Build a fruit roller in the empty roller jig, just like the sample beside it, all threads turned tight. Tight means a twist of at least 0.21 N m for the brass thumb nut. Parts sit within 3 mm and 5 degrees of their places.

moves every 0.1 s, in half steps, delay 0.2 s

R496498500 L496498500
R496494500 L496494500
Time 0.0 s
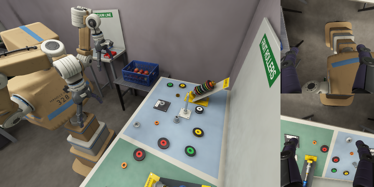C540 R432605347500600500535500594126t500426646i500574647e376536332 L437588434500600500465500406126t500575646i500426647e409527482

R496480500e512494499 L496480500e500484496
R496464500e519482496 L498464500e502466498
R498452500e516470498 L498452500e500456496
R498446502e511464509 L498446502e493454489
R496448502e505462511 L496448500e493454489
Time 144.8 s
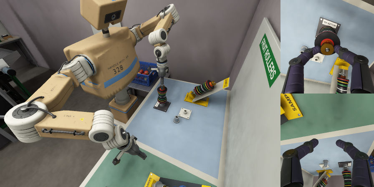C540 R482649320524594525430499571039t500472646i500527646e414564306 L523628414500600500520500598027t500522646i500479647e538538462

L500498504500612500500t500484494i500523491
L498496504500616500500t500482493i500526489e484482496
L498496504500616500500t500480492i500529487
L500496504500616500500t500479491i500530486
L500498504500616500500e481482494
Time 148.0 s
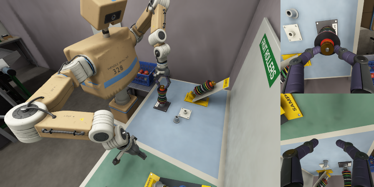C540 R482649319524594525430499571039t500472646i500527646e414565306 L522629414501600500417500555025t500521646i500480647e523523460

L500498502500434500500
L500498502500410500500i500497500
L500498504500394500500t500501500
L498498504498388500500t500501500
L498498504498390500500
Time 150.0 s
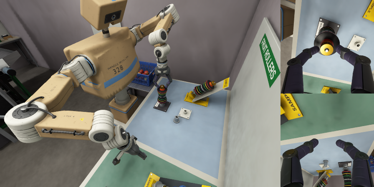C540 R482649319524594525430499571039t500472646i500527646e414565306 L522628414500600500600500495035t500526646i500475647e538538462

L498498502498398500500
L498498504500416500500e498500498
L500498504500444500500
L500496504500476500500e496494500
hold
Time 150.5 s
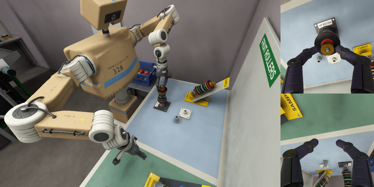C540 R482649319524594525430499571039t500472646i500527646e414565306 L522628414501600500567500574035t500526646i500475647e539539462

hold
hold
L498498502500502500500t500495500i500506500
L498498502500504500500
L500498504500506500500t500495500i500506500
L500498504500506500500i500501500
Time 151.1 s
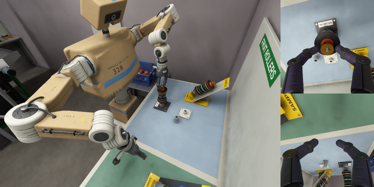C540 R482649319524594525430499571039t500472646i500527646e414565306 L522628414500600500563500578034t500525646i500475647e538538462

L500498504498506500500t500489496i500516494
L500498504498510500500t500479491i500531485
L498498504500526500500t500472486i500541476
L498498504500546500500
L498496502500576500500t500473487i500540477
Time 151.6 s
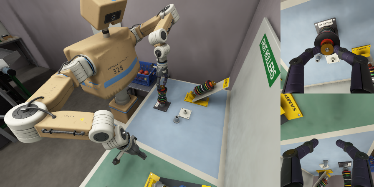C540 R482649319524594525430499571039t500472646i500527646e414565306 L523628414500600500568500573024t500521646i500480646e538538463

L500496502500600500500e486480496
L500496504500610500500
L498496504500614500500
L498496504500614500500
L500496504500612500500e482480496
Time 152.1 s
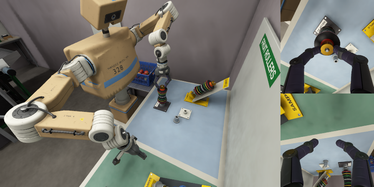C540 R482649319524594525430499571039t500472646i500527646e414564306 L522628414500600500600500509023t500520645i500480646e536535462

L500496504500614500500
L500496502500614498500
L500496502498614500500
L500496504498614500500
L500496504500612500500e478480495
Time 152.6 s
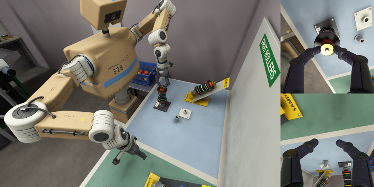C540 R482649319524594525430499571039t500472646i500527646e414565306 L522629414500600500557500418023t500520645i500480646e532530462

L500496502500612500500
L500496502500602500500
L500496504498594500500
L500496502498580500500
L500496502500568500500
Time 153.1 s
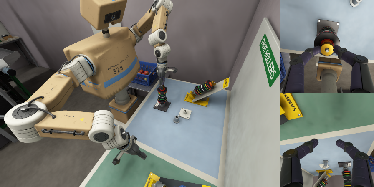C540 R482649319524594525430499571039t500472646i500527646e414565306 L522629414500600500459500409023t500520645i500480646e527525461

L500494502500552500500
L500496500498540500500
L500496500498522500500
hold
hold
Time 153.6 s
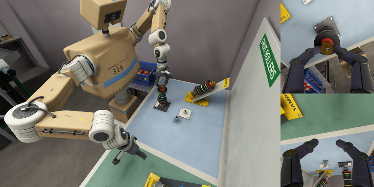C540 R482649319524594525430499571039t500472646i500527646e414565306 L522629414500600500416500445023t500520645i500480646e525524461

L500496500500464498500t500479491i500532485
L500492500500434498500t500493498i500512497
L502474502498448500500t500501500i500499500
L501456508t500503500i500497500
L505444525t500505499i500496499
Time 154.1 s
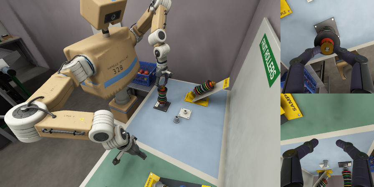C540 R482649319524594525430499571039t500472646i500527646e414565306 L522628414500600500429501429024t500520645i500480647e526524461

L513444544t500517500i500483500
L525458563t500518501i500482500
L533470578
L535476583
L533476580e520494575
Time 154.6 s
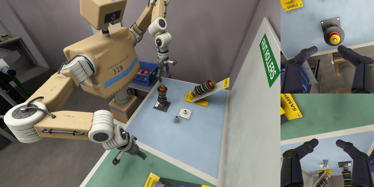C540 R482649319524594525430499571039t500472646i500527646e414565306 L526616422500600499436500423051t500535646i500467647e527517473

L526480569e519502563
L518484550i500499500e515506544
L511490529
hold
hold
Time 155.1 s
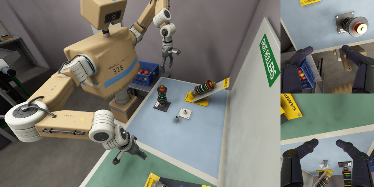C540 R482649320524594525430499571039t500472646i500527646e414565306 L534611440500600499436499423064t500541646i500460646e532515492

hold
hold
hold
hold
hold
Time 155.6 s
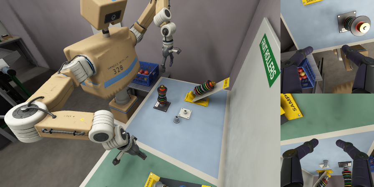C540 R482649319524594525430499571039t500472646i500527646e414565306 L535611441500600500436500423064t500541646i500460646e532515493

hold
hold
hold
hold
hold
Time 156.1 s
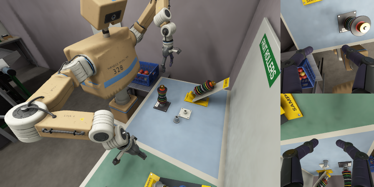C540 R482649319524594525430499571039t500472646i500527646e414565306 L535611441500600500436500423064t500541646i500460646e532515493

hold
hold
hold
hold
hold
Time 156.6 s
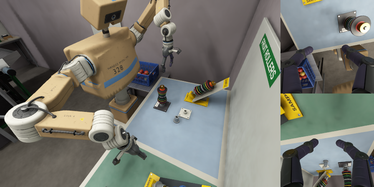C540 R482649319524594525430499571039t500472646i500527646e414565306 L535611441500600500436500423064t500541646i500460646e532515493

done
